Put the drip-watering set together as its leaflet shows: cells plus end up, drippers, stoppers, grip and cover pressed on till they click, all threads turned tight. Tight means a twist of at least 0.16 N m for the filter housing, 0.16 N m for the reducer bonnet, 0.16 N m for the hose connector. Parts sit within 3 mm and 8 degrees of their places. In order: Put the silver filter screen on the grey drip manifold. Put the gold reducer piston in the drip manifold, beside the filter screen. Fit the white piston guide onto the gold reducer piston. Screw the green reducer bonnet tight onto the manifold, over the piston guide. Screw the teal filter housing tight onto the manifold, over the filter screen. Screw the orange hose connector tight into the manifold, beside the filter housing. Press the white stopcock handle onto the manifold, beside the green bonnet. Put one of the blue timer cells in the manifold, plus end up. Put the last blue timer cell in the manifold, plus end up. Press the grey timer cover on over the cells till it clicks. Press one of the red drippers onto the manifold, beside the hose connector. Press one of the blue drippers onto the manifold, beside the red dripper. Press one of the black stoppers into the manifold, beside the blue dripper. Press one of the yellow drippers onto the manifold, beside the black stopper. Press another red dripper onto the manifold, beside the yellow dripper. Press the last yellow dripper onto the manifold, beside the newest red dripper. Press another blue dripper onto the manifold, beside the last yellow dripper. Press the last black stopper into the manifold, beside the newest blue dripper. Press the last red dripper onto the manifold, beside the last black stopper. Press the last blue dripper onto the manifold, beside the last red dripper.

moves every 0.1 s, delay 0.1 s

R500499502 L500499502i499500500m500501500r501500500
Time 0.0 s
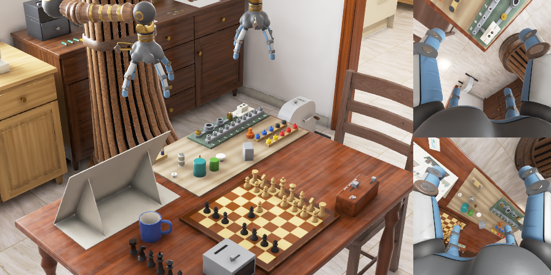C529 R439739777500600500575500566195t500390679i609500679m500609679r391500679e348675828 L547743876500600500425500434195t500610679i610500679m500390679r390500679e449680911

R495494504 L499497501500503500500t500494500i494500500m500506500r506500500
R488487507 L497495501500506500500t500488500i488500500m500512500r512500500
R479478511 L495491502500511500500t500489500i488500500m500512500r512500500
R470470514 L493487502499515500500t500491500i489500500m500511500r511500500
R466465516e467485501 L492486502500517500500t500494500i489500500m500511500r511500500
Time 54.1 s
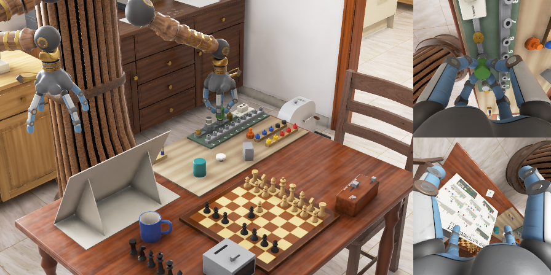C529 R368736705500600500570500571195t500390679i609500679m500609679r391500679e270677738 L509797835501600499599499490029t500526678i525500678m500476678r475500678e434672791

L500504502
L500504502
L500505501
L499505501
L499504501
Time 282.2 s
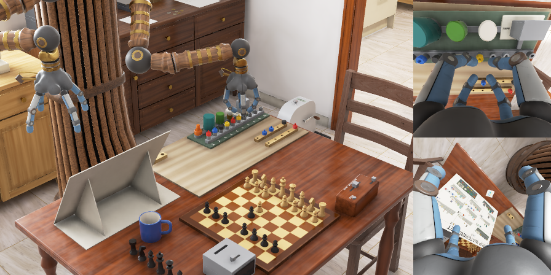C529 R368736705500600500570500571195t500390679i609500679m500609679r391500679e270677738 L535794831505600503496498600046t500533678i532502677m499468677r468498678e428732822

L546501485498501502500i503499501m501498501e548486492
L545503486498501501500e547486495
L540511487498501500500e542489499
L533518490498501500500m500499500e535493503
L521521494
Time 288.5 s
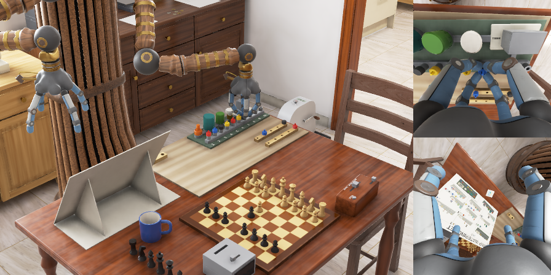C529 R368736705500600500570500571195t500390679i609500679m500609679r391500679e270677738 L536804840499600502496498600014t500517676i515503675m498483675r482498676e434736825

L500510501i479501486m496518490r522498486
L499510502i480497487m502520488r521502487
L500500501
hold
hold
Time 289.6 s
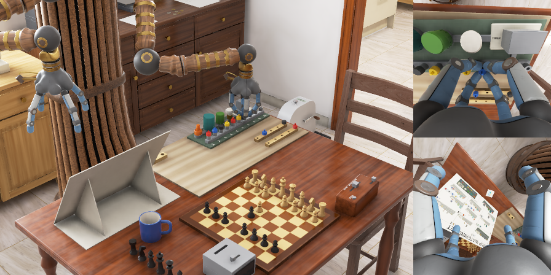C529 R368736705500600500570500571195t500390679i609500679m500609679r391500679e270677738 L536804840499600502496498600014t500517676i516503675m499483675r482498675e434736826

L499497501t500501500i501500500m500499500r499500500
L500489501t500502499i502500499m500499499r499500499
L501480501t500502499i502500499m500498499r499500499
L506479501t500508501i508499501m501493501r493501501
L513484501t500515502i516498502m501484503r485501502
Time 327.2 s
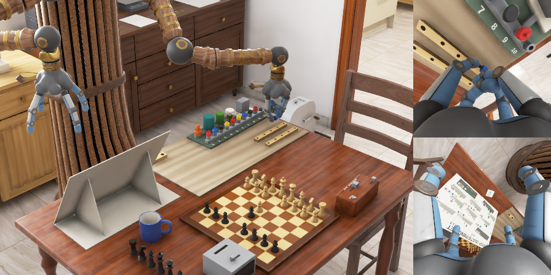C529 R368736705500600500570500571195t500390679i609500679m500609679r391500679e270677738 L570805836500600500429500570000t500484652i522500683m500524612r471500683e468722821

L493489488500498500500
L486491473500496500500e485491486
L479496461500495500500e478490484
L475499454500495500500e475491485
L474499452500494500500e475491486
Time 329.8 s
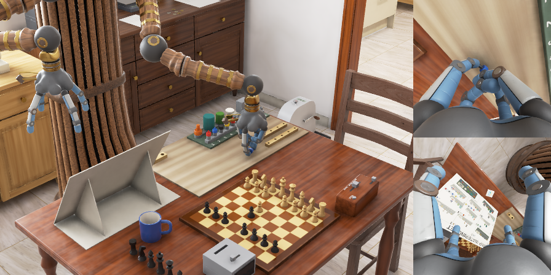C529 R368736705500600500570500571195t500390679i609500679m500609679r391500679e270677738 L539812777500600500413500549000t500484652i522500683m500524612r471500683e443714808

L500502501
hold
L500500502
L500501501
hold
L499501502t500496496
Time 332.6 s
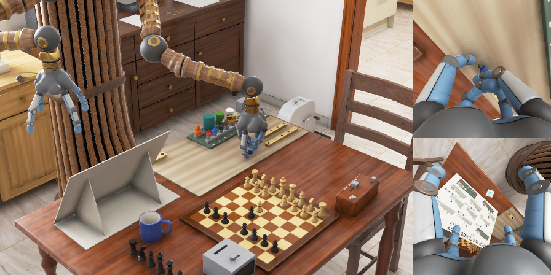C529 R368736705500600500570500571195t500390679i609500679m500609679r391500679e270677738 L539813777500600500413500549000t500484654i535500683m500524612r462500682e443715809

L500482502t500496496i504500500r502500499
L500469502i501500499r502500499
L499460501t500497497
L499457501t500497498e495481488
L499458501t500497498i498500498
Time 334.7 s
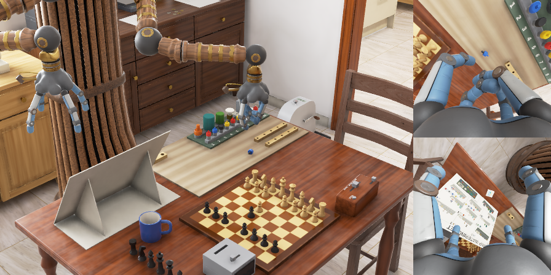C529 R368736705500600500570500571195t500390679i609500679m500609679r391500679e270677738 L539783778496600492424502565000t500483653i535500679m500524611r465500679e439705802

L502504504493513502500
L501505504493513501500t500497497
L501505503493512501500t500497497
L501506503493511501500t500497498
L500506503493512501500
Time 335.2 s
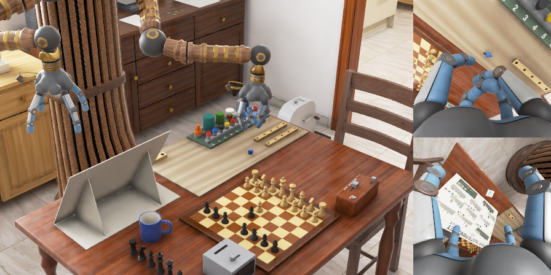C529 R368736705500600500570500571195t500390679i609500679m500609679r391500679e270677738 L540786779490598481441509580000t500483653i535500679m500525611r465500679e443707804

L500506503493512500500t500496495
L501505503493512500500t500496495
L501505503492512500500e509504504
L501506502492511500500t500496496e509503504
L500506502492511499500e508506505
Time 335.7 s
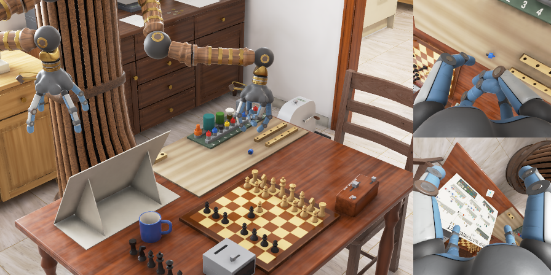C529 R368736705500600500570500571195t500390679i609500679m500609679r391500679e270677738 L540789779484594471460521589000t500483652i535500679m500524611r465500679e447710806

L500506503492512499500t500497497e508507505
L500505503492511499500t500497498
L501505502491511499500t500497498
L500506502491511498500t500497499
L500506503492511498500
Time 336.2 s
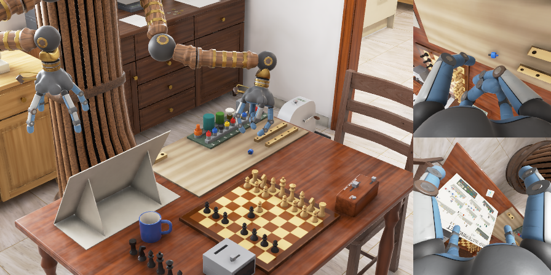C529 R368736705500600500570500571195t500390679i609500679m500609679r391500679e270677738 L540792779479590461481535592000t500484654i535500679m500525611r465500679e451714809

L500505502491511498500t500496495
L501506502491511498500t500496496
L501507502491510497500t500496496
L500506502491510497500t500496495
L500505502491510497500t500496496e509504506
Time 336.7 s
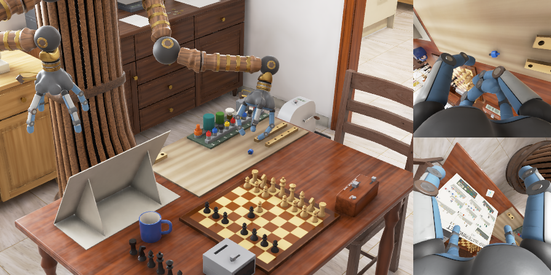C529 R368736705500600500570500571195t500390679i609500679m500609679r391500679e270677738 L540796779474584452502550587000t500483654i535500679m500524611r465500679e455718813

L500505503491510497500
L500506502490510497500
L500506502490509496500t500497498
L501505502490509496500
L500506502491509496500t500496495
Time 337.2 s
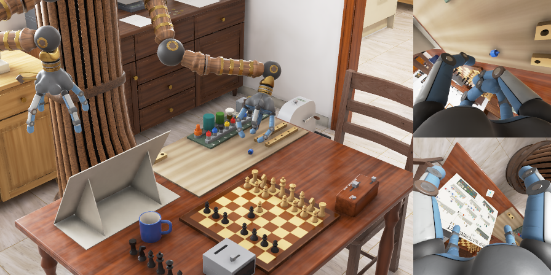C529 R368736705500600500570500571195t500390679i609500679m500609679r391500679e270677738 L540799779470577444521563575000t500484654i535500679m500524611r465500679e459722818

L500506502491508496500t500496496
L500507502491507496500t500496496
L500512502494505498500t500496496
L500517501e508503506
L500512502t500497496e505500502
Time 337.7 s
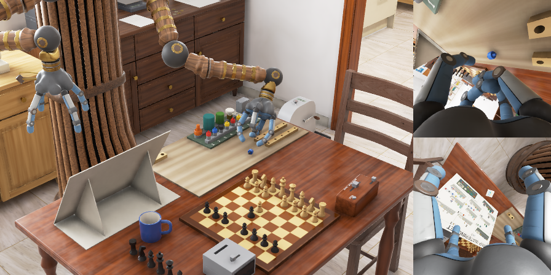C529 R368736705500600500570500571195t500390679i609500679m500609679r391500679e270677738 L540804779466571438534571562000t500483653i535500679m500524611r465500679e463726823

L500504502t500497497
L500499501500500499500t500497498
hold
Lt500496495i497500500r503500500
Lt500496495
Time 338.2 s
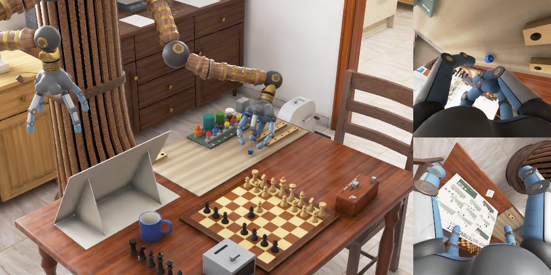C529 R368736705500600500570500571195t500390679i609500679m500609679r391500679e270677738 L540806779466571438534571562000t500484654i535500679m500524611r465500679e464727823

hold
Lt500496496i499500500
hold
Lt500497497
Lt500497498
Lt500497498
Lt500497499
hold
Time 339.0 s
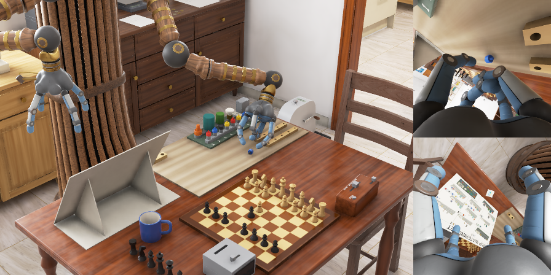C529 R368736705500600500570500571195t500390679i609500679m500609679r391500679e270677738 L540806779466571438534571562000t500484654i532500679m500525611r468500679e464727823

Lt500496495
Lt500496496
Lt500496496
L500500501t500496495
L500502501t500496495
L500504501t500497496
L500505501
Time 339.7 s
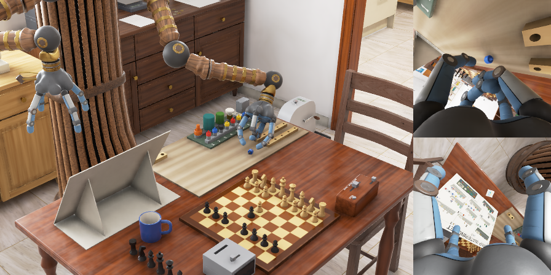C529 R368736705500600500570500571195t500390679i609500679m500609679r391500679e270677738 L540807779466571438534571562000t500483653i532500679m500525611r468500679e464727823

L499504501t500497498
L499504502
L500505502t500496495
L500505501t500496495
L500504501
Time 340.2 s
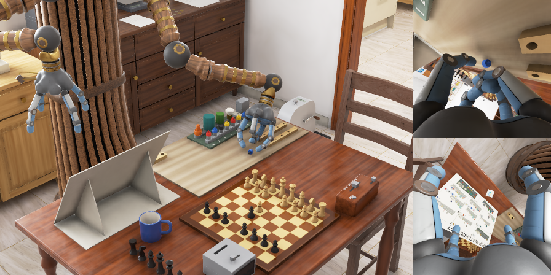C529 R368736705500600500570500571195t500390679i609500679m500609679r391500679e270677738 L540810779466571438534571562000t500483653i532500679m500524611r468500679e464728824

L500504501t500496496
L500504501
L500504501t500497497
L500505501t500497498
L500505501t500497498
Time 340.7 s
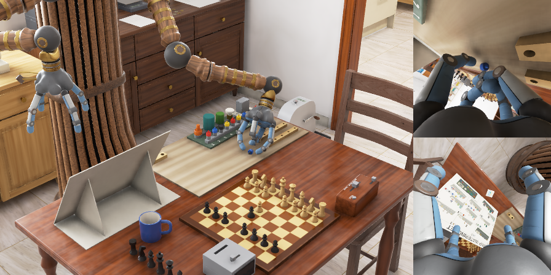C529 R368736705500600500570500571195t500390679i609500679m500609679r391500679e270677738 L540813779466571438534571562000t500483653i532500679m500525611r468500679e465728826

L500504501t500497499
L500502502
Lt500496495
Lt500496496
Lt500496496
Lt500496495i496500500r504500500
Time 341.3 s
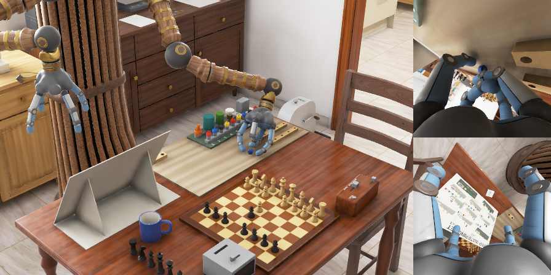C529 R368736705500600500570500571195t500390679i609500679m500609679r391500679e270677738 L540815779466571438534571562000t500483654i532500679m500524611r468500679e466729826

Lt500496495
Lt500497496i496500500r504500500
Lt500497497i496500500r504500500
Lt500497498i496500500r504500500
Li496500500r504500500
Lt500496495i496500500r504500500
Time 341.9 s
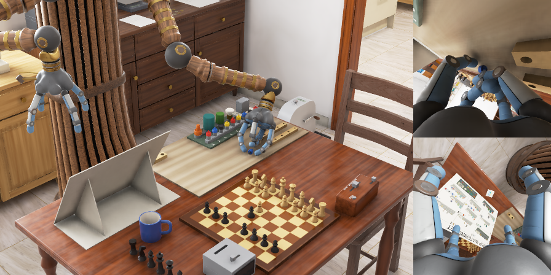C529 R368736705500600500570500571195t500390679i609500679m500609679r391500679e270677738 L540815779466571438534571562000t500483653i527500679m500524611r473500679e466729826

Lt500496495i496500500r504500500
Li496500500r504500500
Lt500496496i496500500r504500500
Li496500500r504500500
Lt500497497i496500500r504500500
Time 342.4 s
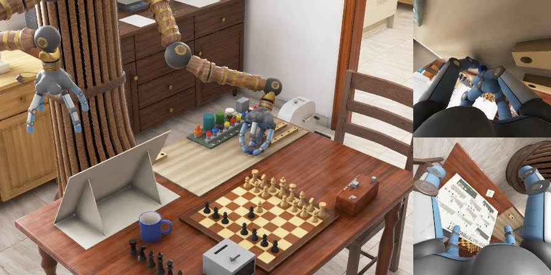C529 R368736705500600500570500571195t500390679i609500679m500609679r391500679e270677738 L540815779466571438534571562000t500483652i521500679m500524611r479500680e466729826

Li496500500r504500500
Li496500500r504500500
Lt500496496i496500500r504500500
Lt500497496
Li496501500r504500500
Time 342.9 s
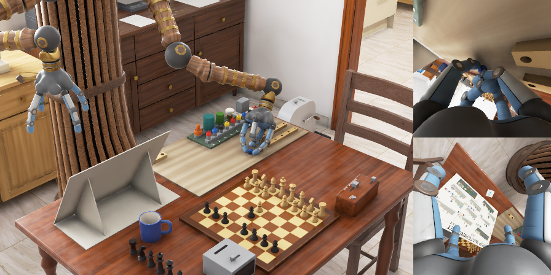C529 R368736705500600500570500571195t500390679i609500679m500609679r391500679e270677738 L540814779466571438534571562000t500483652i518500681m500524611r482500681e466729826

Lt500497496r506501499
Lt500496495i495501499r507501497
Li493502497r510502495
hold
hold
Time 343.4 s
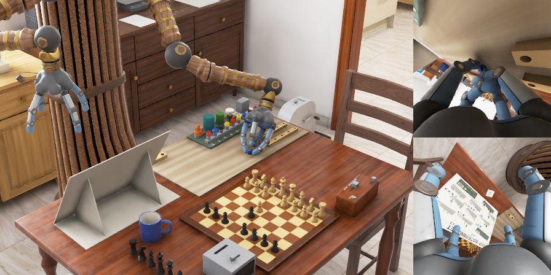C529 R368736705500600500570500571195t500390679i609500679m500609679r391500679e270677738 L540814779466571438534571562000t500482649i518500682m500524611r483500682e466729826

L500500500t500497497
L500498500t500497498
L500496501
L499494501t500497499r507499497
L499491501
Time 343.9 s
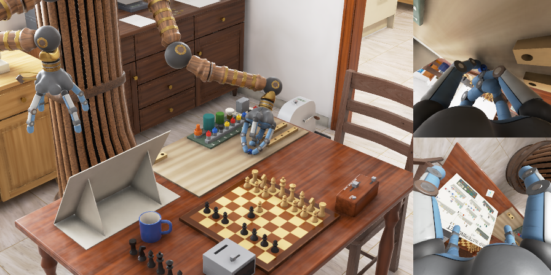C529 R368737705500600500570500571195t500390679i609500679m500609679r391500679e270677738 L540814779466571438534571562000t500483651i518502682m500525611r485501681e465729826

L500488501e499494494
L500485501
L500485501
L500489502
L500493501
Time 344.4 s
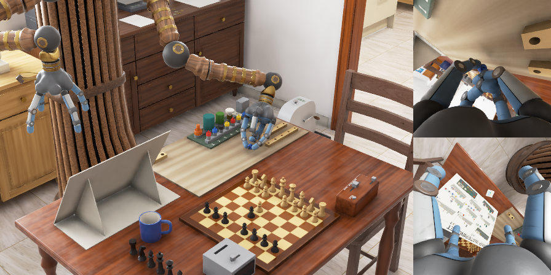C529 R368736705500600500570500571195t500390679i609500679m500609679r391500679e270677738 L540807779467571438534571562000t500483653i518502682m500524611r485500681e464727823

L500496501
hold
hold
hold
hold
L500497501502500498500
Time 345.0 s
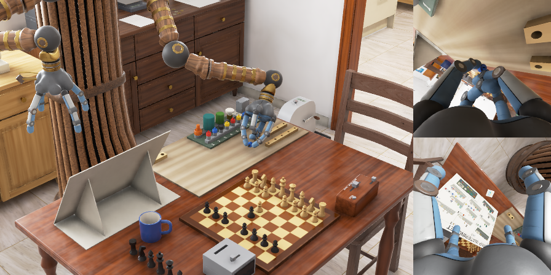C529 R368736705500600500570500571195t500390679i609500679m500609679r391500679e270677738 L540806779466571438534571562000t500483652i518502682m500524611r485500681e463727823

L499495501505500496500
L499495500509501493500
L499496500511501491500e481500494
L499496499512501490500e479500494
L499496499513501490500e479502496
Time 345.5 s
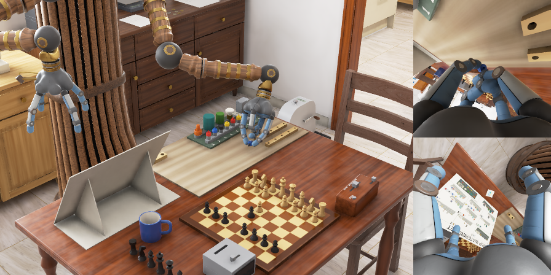C529 R368736705500600500570500571195t500390679i609500679m500609679r391500679e270677738 L540804779475582449542557571000t500483653i518502682m500524611r485500681e457727821

L499497500514502490500e480503498
L499497500513502490500
L499497499513502490500
L498497499513502490500
L498497499513501490500
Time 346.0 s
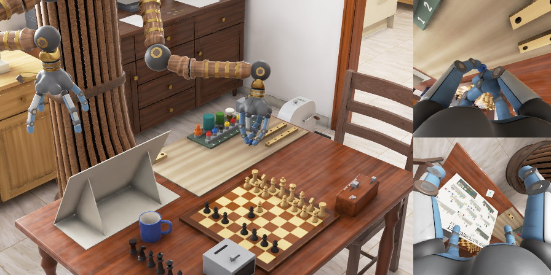C529 R368736705500600500570500571195t500390679i609500679m500609679r391500679e270677738 L540803779490595472553529580000t500483652i518502682m500524611r485500681e446729820

L499497499513501490500e487501500
L499497499514502490500
L499498498514502491500
L499498498514502491500
L499498498513502491500
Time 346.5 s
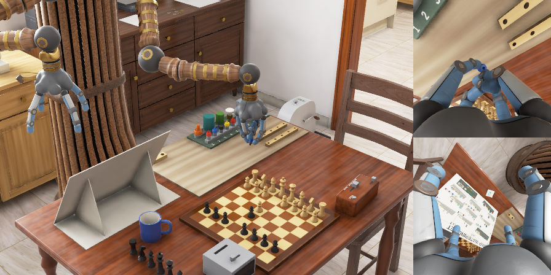C529 R368737705500600500570500571195t500390679i609500679m500609679r391500679e270677738 L540802779507600497558498582000t500483653i518502682m500525611r485500681e439731821

L499499498513502490500
L499500498514502490500e497499498
L499501498514501491500
L498501498514501491500
L499502499514502491500
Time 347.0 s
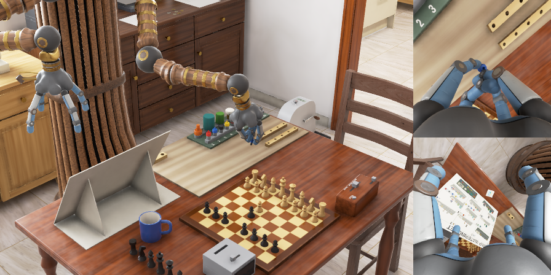C529 R368736705500600500570500571195t500390679i609500679m500609679r391500679e270677738 L540802778524595522557468576000t500483653i518502682m500524611r485500681e437731822

L499502499514502492500
L499502499514501492500
L499502499514501491500
L499503500514501492500
L498503500514501492500
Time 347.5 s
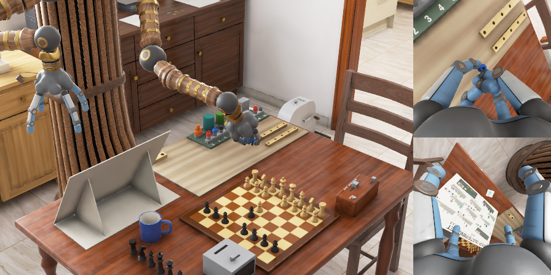C529 R368736705500600500570500571195t500390679i609500679m500609679r391500679e270677738 L540803777539580545552440561000t500483652i518502682m500524611r485500681e440730821

L499505500513502492500
L499508500511502493500
L499515502
L500519502501500499500
L500513502500500500500
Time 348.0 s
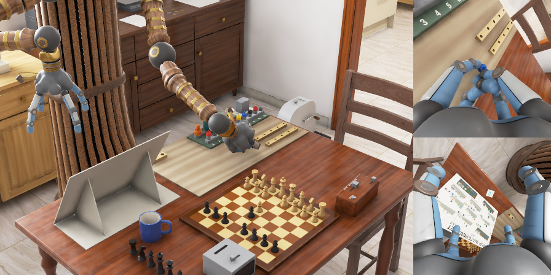C529 R368737705500600500570500571195t500390679i609500679m500609679r391500679e270677738 L540809777548566558545425548000t500483653i518502682m500524611r485500681e450726818

hold
hold
hold
hold
hold
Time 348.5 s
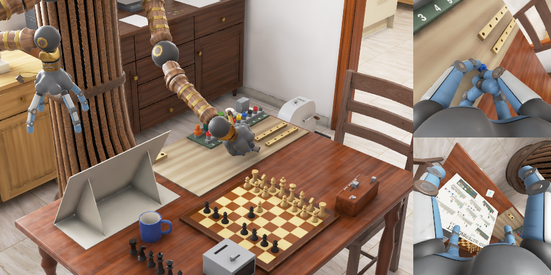C529 R368736705500600500570500571195t500390679i609500679m500609679r391500679e270677738 L540811777548566558545425548000t500483652i518502682m500524611r485500681e453725818

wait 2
L500499502
L500501502
L500503503
L499503503
L499502502
L499501501
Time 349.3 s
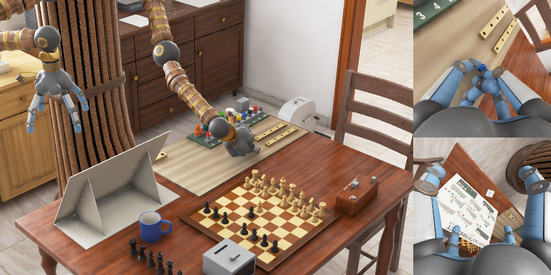C529 R368736705500600500570500571195t500390679i609500679m500609679r391500679e270677738 L540812778548565558545424548000t500483653i518502682m500524611r485500681e455724818

L499501502
hold
L500500502
hold
L500500502
